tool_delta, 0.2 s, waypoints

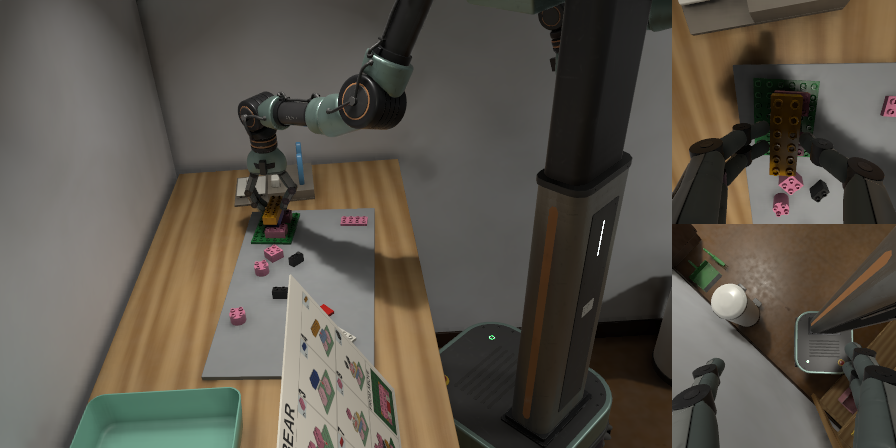R 545 635 1433, 27 94 -21, -69 3 -72, 126, tips 0 -75 146, 12 74 147, -12 74 147. L -201 760 1279, 0 100 0, 99 0 -12, 32, tips 0 25 145, 12 -24 146, -12 -24 146. Base. Camera 839, -4 54 84, 100 7 0

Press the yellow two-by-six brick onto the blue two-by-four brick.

R500500500 L500501482500500500525t500514500i500486501m500486501 B500500500
